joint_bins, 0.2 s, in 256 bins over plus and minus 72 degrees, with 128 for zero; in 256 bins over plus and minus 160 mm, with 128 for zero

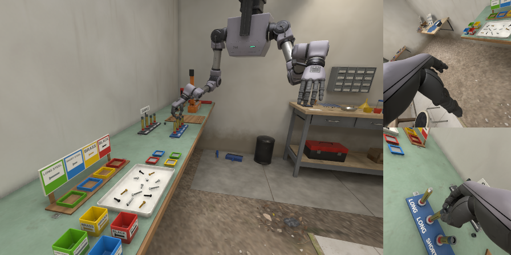R joints -12 5 93 -21 -53 48, 393 -357 120, 0 1 -100, 80 -60 -1, 11, tips 15 35 124, 22 62 125, 5 58 124, -12 43 56, -28 40 51. L joints 25 25 91 25 -79 1, 592 425 353, 0 0 -100, -100 0 0, 96, tips 15 12 123, 26 -105 124, 5 -106 125, -16 -106 122, -40 -102 103. Torso joints 717. Base. Camera 1463 430 464, -81 -50 -31, -53 85 2

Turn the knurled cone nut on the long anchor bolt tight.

137 120 117 107 106 171 0 128 130 127 128 126 127 128 128 128 128 128 128 128 128 128 128 128 128 128 128 128 255 128 128 128 128 128 128 128 128 128 128 128 128 128 128 128 128 128 128 128
